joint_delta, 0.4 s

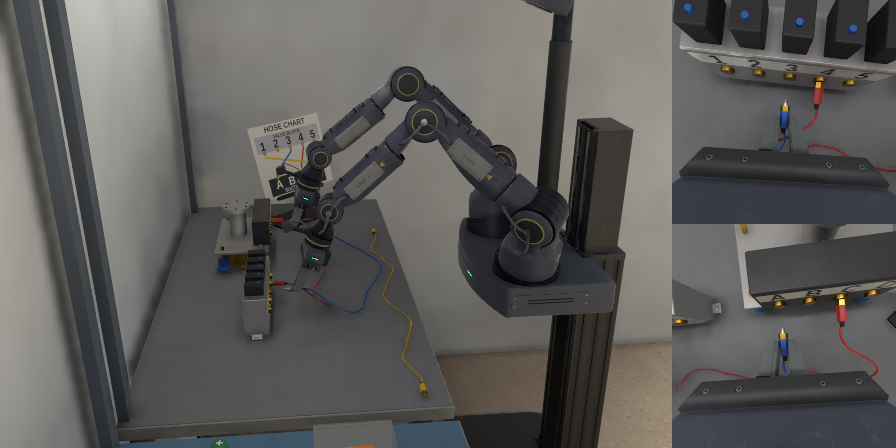R joints -10 46 -17 81 -13 32 7, 635 -225 969, 36 0 -93, -1 -100 0, 12. L joints -37 63 -36 82 9 24 13, 624 69 920, 40 2 -91, 4 -100 0, 12. Torso joints 581. Base. Camera 590 1620 1715, -4 -93 -38, -100 5 -3

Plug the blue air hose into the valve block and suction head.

R508521505483500495493488 L511515508487500494494488 B500500500
